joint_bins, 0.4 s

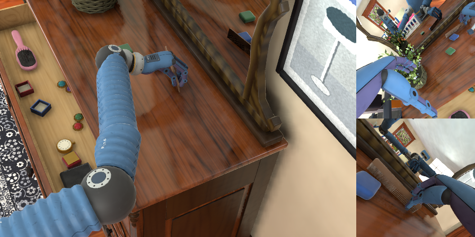R joints 110 5 -103 79 -148 82 -87, 938 156 35, 51 -17 -84, 84 -12 53, 2, tips 16 27 144, 23 44 142, 7 45 141, -10 46 138. L joints 78 62 -20 101 68 -108 20, 678 564 250, 0 0 -100, -100 0 0, 116, tips 15 27 139, 23 -111 142, 6 -111 142, -11 -112 137. Torso joints 221. Camera 439 -726 1058, 32 56 -77, 89 -46 4

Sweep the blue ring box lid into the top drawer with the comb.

131 130 128 158 129 150 141 0 128 128 128 128 128 128 128 128 128 128 128 128 128 128 128 128 128 128 128 255 128 128 128 128 128 128 128 128 128 128 128 128 128
